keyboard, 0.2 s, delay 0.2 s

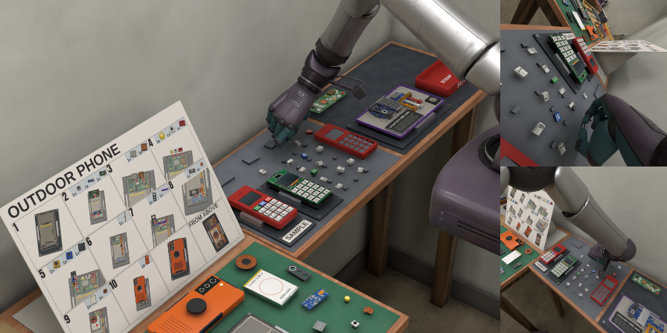R 52 1044 1555, -27 94 19, -57 0 -82, 2, tips 17 34 106, 18 58 108, 6 43 68, -10 41 61, -21 40 55. Base. Camera 1071, -1 58 81, 100 2 0

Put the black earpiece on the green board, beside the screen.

> a5 r4 s39 k7 e2 l9 x2
